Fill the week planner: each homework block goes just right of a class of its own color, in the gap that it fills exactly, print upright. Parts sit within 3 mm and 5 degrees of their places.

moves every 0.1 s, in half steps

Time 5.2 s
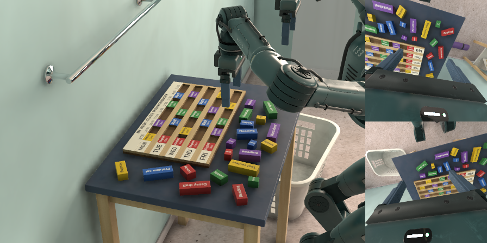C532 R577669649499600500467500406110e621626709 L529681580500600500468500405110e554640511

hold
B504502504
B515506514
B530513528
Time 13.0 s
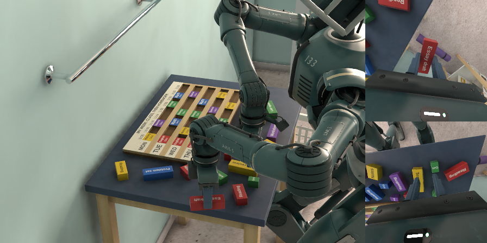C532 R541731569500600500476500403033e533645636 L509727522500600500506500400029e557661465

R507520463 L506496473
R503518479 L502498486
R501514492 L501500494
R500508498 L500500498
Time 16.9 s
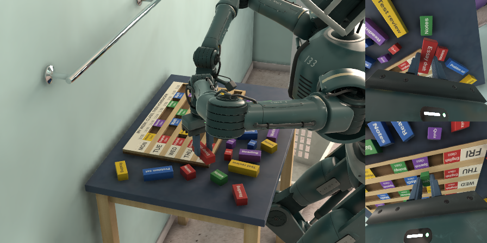C532 R512730629500600499470499405020e544647690 L509729582500600499411500454029e519656511

R445500621500502500500e545512562 L496504598502548500500
R443500619500502500500 L496502598502548502500
R441500622 L498502599500550502500
R445502619502502500500 L498502597500548502500
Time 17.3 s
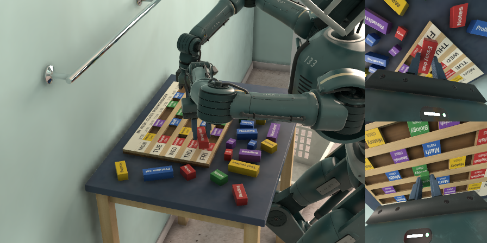C532 R499730658500600499468499405020e553650702 L508730606500600499400500494029e515659531

R446504617 L498504595500548500500e501512593
R451508606502502502500 L498508587502546500500e506512584
R458514589500502502500 L498516571502542502500
R469522565 L498522553502534502500
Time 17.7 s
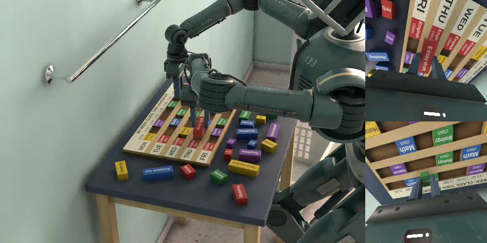C532 R491732678500600499467499406020e556655706 L508732622500600500403500523029e516662549

R478522542 L499522535500522500500
R487518522 L499518518500512500500
R495510507 L499512506
hold
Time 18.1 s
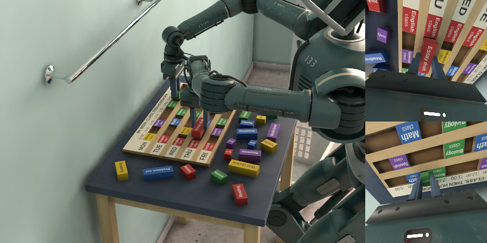C532 R487736684500600499467499406020e555658706 L507736627500600500406500533029e517666554

hold
R500500500500502500500 L500500500
R500500500
hold
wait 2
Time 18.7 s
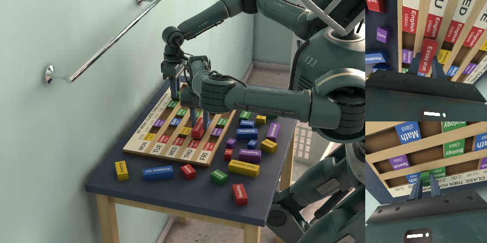C532 R487736684500600500466499406020e555658706 L507736627500600500406500533029e517666554

R500502502 L500506500
R499504504502502500500 L498512500
R499508504 L498516500
R500508500 L500516500
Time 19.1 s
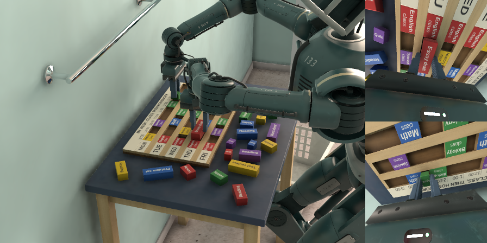C532 R487736684500600500465500406020e555658706 L507738627500600500406500533029e517667554

R500510500 L502518500
R500514500 L502522500
R498516500
R500516500 L498506500
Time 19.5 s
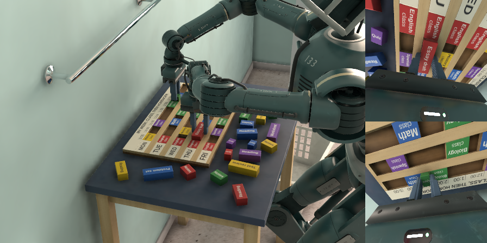C532 R487739684500600500465500406020e555659706 L507740627500600500406500533029e517668554

R500510500
hold
hold
L500500500
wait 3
R500502502500500500522 L498500500500500500513
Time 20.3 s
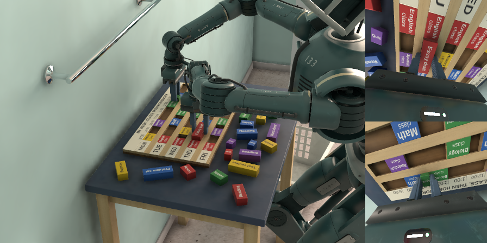C532 R487740684500600500465500406020e554660706 L507740627500600500406500533029e517668554

hold
hold
hold
hold
hold
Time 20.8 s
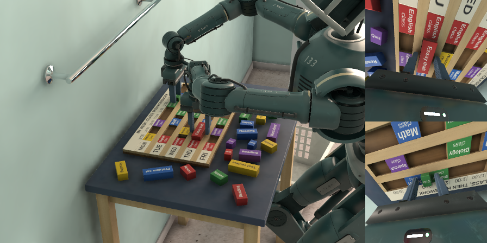C532 R487740685500600500465500406042e555660706 L507740627500600500406500533042e517668554

R500494500 L500496500
R500478500 L502482500
R499462496500498502500 L502466498
R500454488 L503456492500498500500
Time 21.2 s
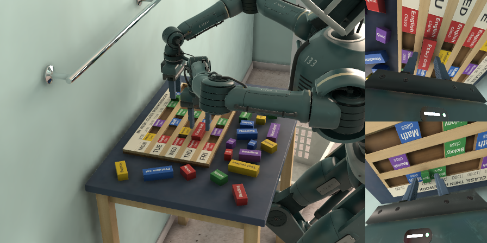C532 R487736684499600500466500406042e555658706 L507736626500600500406500533042e517666554

R497460468500494502500 L509458477500494500500
R493474434500488502500 L515472451500490500500
R488488401503484504500 L522486428500488500500e490480429
R484496377503484506500 L528496411500486498500e493478410
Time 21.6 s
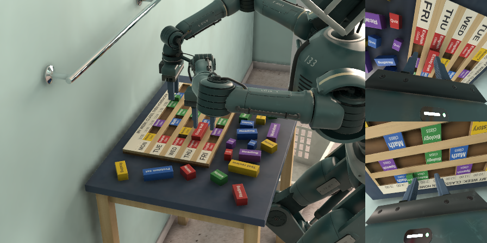C532 R486730671497600501473500404042e552655702 L510730617499600500404499527042e516662543

R484500363501482508500e449486439 L530500401500484498500
R484500361501482508500e448490431 L532500398500484498500
R484498361501482508500e448492423 L532500398500484500500
R484500361499482508500e449500416 L532502398498484500500
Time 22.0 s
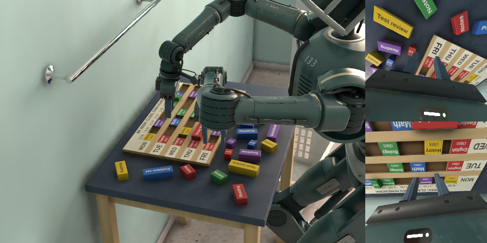C532 R482729638491600502488501401042e541653688 L518730593499600501401499514042e516658522

R482502361499482508500e455504412 L532500398498484498500
R484502361499482508500e458506403 L532500398500484498500
R484500361499484508500e465508400 L532500398500484500500
R482498361499484508500e470514391 L532500398498484500500
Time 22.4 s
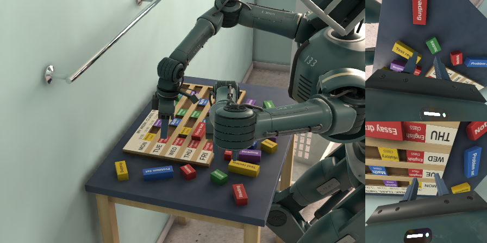C532 R478730608485599500500500400042e532654667 L525730571499600501400499502042e523657501

R483502367499482508500e478518392 L531502405498486498500
R484506379499482506500e487522399 L528508411500486498500
R486512393499484506500 L523514424500486498500
R490518419499488506500 L520520441498488500500
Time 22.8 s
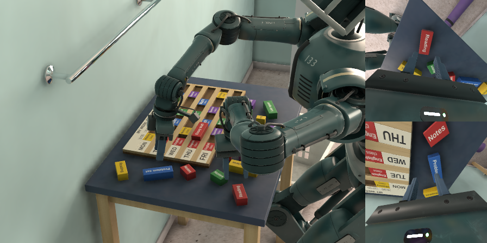C532 R475731585481598498511500401042e529658645 L530731555500600501400500493042e536659482

R492522447499492504500 L512522460498492500500
R494518473498496502500 L507518479
R498512488 L503512492
hold
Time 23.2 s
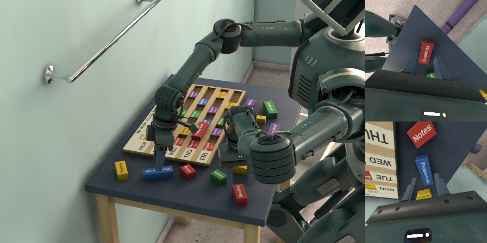C532 R474735578480598497515500401042e529662637 L532735549500600500401500489042e540662477

R500502500 L500502500
R500500500500498500500
hold
hold
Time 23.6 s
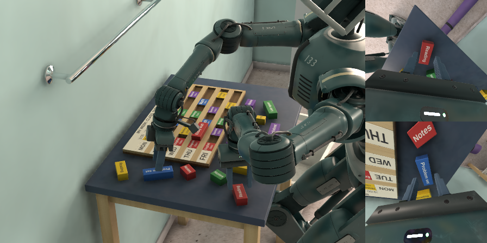C532 R474735577480598497516500401042e529663637 L532736549500600500401500489042e540662477

R498510500 L500508500500498500500
R498520498 L502520500
R498528498 L502528500
R498528500 L502528500
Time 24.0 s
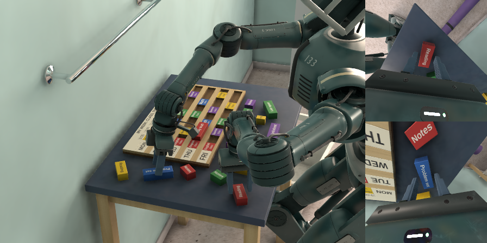C532 R474738577480598497516500401042e529665636 L532739549500600500401500488042e539663478

R500522500 L500522500
R500516500 L500516500
hold
R500502500
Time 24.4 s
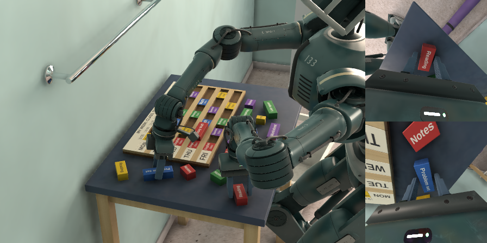C532 R473742577480598497516500401042e529667636 L532743549500600500401500488042e539665478

hold
hold
R500500500500500500475 L500500500500500500475
hold
hold
